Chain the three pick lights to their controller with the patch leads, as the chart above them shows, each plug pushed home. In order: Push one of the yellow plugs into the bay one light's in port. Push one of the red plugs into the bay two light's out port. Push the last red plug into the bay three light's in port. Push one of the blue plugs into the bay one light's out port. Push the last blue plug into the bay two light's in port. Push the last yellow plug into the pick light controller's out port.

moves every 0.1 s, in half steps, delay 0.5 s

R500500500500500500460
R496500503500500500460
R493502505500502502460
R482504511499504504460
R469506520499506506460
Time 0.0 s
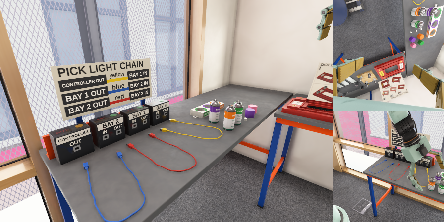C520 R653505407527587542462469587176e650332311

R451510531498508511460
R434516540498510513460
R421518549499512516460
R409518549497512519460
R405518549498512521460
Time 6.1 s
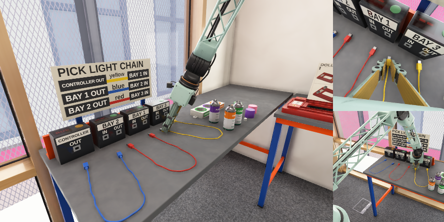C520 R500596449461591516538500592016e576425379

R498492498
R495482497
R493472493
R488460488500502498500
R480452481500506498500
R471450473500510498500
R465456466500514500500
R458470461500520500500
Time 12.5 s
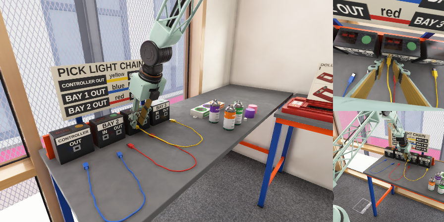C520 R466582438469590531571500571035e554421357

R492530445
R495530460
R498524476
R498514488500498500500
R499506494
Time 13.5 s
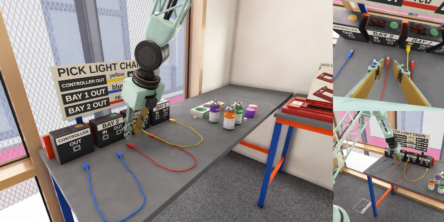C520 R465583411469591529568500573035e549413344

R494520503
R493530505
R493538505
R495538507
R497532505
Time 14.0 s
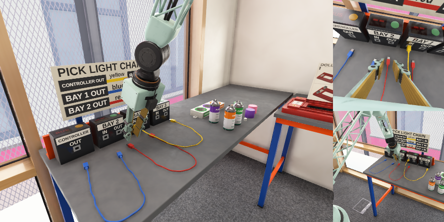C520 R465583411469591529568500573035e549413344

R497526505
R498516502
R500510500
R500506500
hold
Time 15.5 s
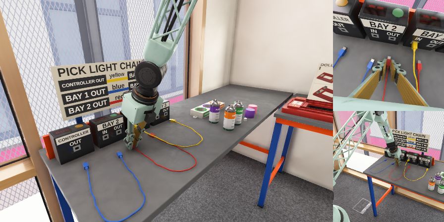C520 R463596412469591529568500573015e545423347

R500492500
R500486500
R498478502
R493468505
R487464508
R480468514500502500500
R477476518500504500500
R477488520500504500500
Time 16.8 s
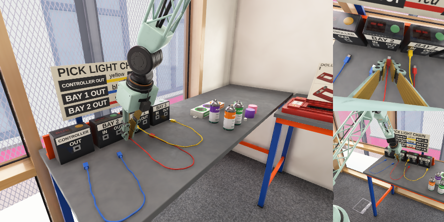C520 R459586416470591529569500572015e546419346

hold
hold
R498500502
R495500505
R491500508
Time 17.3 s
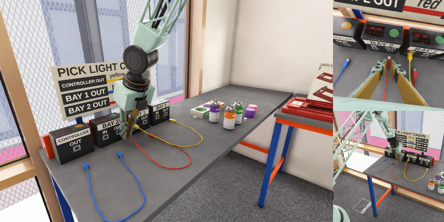C520 R456586418470591530570500571015e545422346

R488500510
R486500515
R486500515500500502500
R488500514
R490498512
R490500512
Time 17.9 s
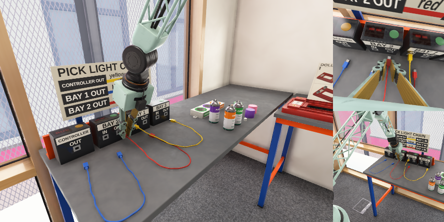C520 R455586419471591529570500571015e545423346

R488500512
R486500513
R486500513
R488500510
R488500510
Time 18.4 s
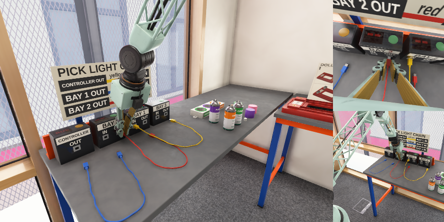C520 R452586422470591529570500571015e545426348

hold
hold
hold
R494500503
R498500500
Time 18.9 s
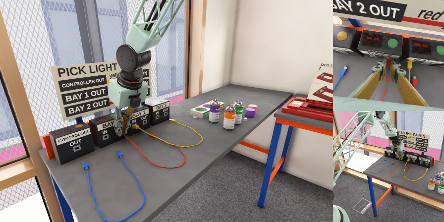C520 R450586424471591529571500571015e544428348

hold
R500500500500498500520
hold
hold
hold
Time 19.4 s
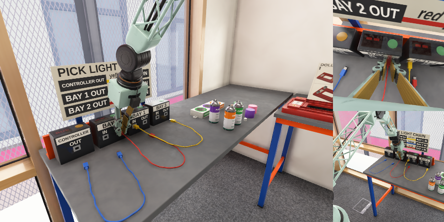C520 R450586424471591529570500571015e544429349

hold
hold
R500498498
R502494498
R505486495
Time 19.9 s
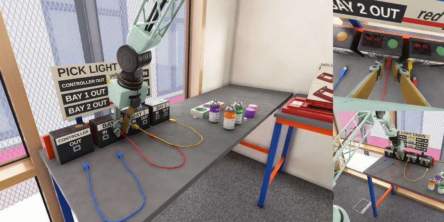C520 R450586424470591529570500571034e544428348

R515474493
R529462493
R549458499
R566464507498498498500
R581478520498496498500
R593492530498496498500
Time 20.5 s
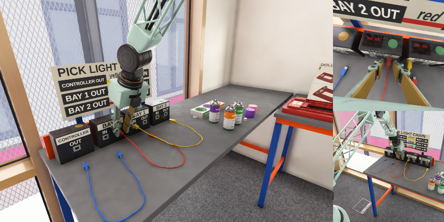C520 R450585424470591530570500571035e544427348

R593510534498496498500
R585520534498496498500
R570528526
R552532519
R530526511
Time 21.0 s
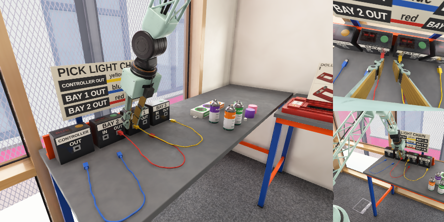C520 R464576425469590530569500572035e553413349

R517518505
R509506503
hold
hold
hold
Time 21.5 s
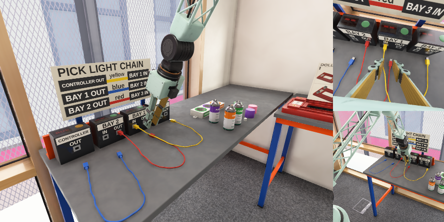C520 R484581432468591528567500574035e562411358

R500506500500500500493
R498510502
R495520505
R493530507
R493538505
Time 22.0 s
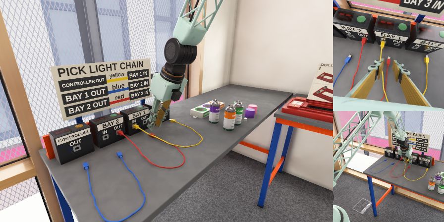C520 R486583433469591528567500574035e563412360

R493540505500502500500
R495532505
R498528502
R500518502
R500510500
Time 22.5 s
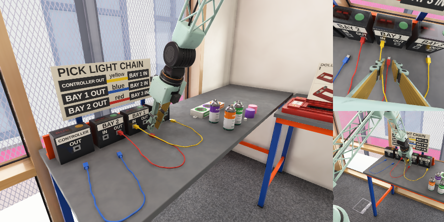C520 R485587434469591528567500574028e562415361

hold
hold
hold
R500502500500500500472
hold
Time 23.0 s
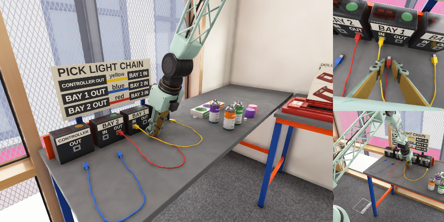C520 R484595435469591528568500574028e560422363

R500500500
hold
hold
hold
hold
hold
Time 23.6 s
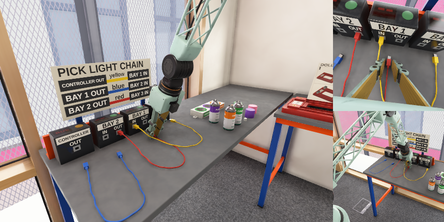C520 R484596435469591528568500574027e559423363

R500498500
R500492502
R503480506
R508470509
R517456515
R527448526
R540450540500502500500
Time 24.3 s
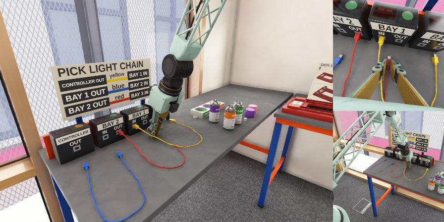C520 R484595435469591528568500574015e559423363

R548460552
R549478560498504498500
R543494561
R529512558500504500500
R515518550
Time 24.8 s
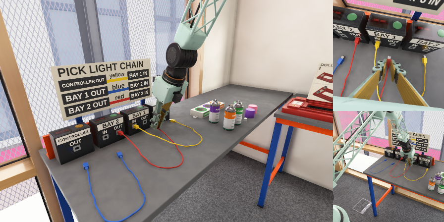C520 R489585439469591529568500573015e564416363

R501520538
R494518525
R494514513
R497508507
R498500502
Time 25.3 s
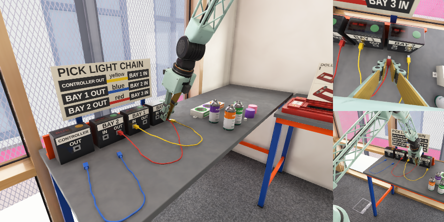C520 R499582455470591528570501571015e573415371

R498500500
hold
R500500500
hold
R498500502
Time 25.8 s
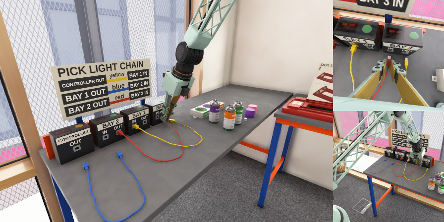C520 R498586460470591529570500571015e573421374

R495500505
R491500508
R490498512
R488500514
R486500515
R486502513502500500500
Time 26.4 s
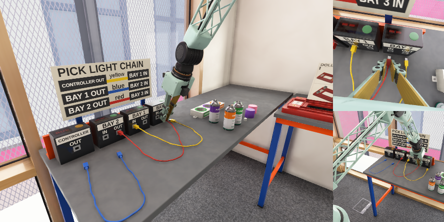C520 R498586460470591529570500571015e573421374

R488500510
R488500510
R490498510
R486498513
R486498513
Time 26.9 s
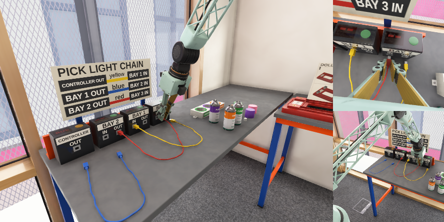C520 R495586463471591528570500571015e572424375

R488500512
R488500510
hold
hold
hold
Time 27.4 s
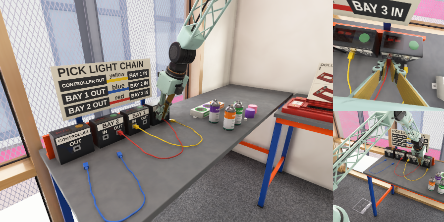C520 R492586466471592528570500571015e570427375

R495498505
R498498502
R500500500
R500498498500500502520
hold
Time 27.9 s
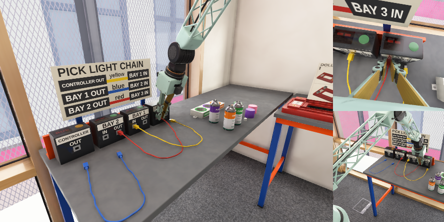C520 R492586466471591529570500571015e570428375

hold
hold
hold
hold
hold
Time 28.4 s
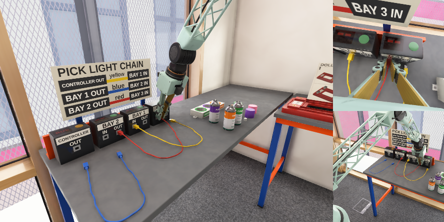C520 R492586466470591529570500571015e571427376

R502496498
R505488495
R507472484
R505460473
R496458456500504498500
R484466442500506498500
